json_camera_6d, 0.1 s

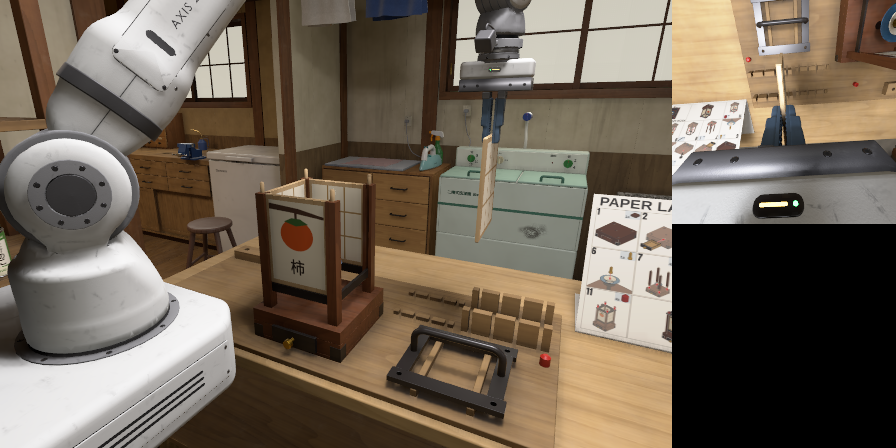R 268 -152 705, 2 95 30, -88 -13 46, 5. Base. Camera 482, -2 -95 -30
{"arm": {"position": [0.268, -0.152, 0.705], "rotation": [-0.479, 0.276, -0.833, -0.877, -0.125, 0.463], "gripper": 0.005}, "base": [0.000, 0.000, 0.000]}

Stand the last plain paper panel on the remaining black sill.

{"arm": {"position": [0.215, -0.194, 0.694], "rotation": [-0.487, 0.269, -0.831, -0.873, -0.133, 0.469], "gripper": 0.000}, "base": [0.000, 0.000, 0.000]}
